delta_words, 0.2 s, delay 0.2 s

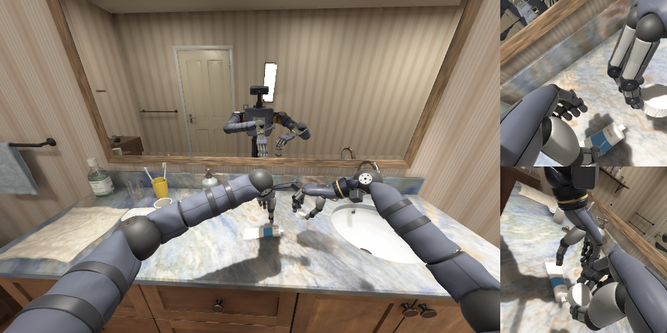R 181 386 467, -34 94 1, -79 -30 54, 28, tips 15 25 124, 22 68 126, 4 68 125, -12 62 122, -28 64 109. L 81 420 504, 13 99 -1, -12 0 -99, 56, tips 15 -12 124, 21 -82 126, 4 -82 125, -12 -83 122, -27 -85 110. Camera 1433, 0 41 91, 100 0 0

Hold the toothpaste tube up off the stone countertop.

R left 1 tipaway 0 close 15t501512497i499492498m500497499l500501500 L right 16 down 39 away 4 tipaway 1 open 1t500500500i500501500m500500501r500500500
